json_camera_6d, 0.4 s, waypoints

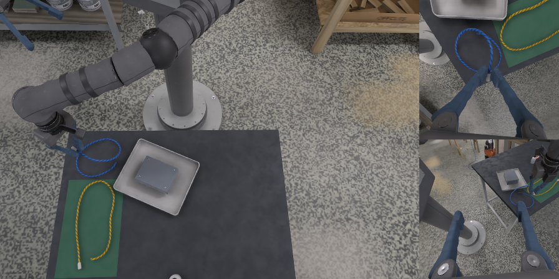R -495 -329 902, 72 56 41, -42 82 -39, 124. L -426 32 957, 3 48 88, -51 76 -40, 8. Camera 1035, 4 -36 -93
{"right": {"position": [-0.495, -0.329, 0.902], "rotation": [0.554, -0.116, -0.824, -0.417, 0.819, -0.395], "gripper": 0.124}, "left": {"position": [-0.426, 0.032, 0.957], "rotation": [0.858, 0.438, -0.270, -0.513, 0.761, -0.396], "gripper": 0.008}}

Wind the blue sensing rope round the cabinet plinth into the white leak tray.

{"right": {"position": [-0.494, -0.329, 0.902], "rotation": [0.555, -0.115, -0.824, -0.417, 0.819, -0.395], "gripper": 0.124}, "left": {"position": [-0.417, -0.027, 0.850], "rotation": [0.930, 0.363, -0.051, -0.338, 0.793, -0.507], "gripper": 0.006}}
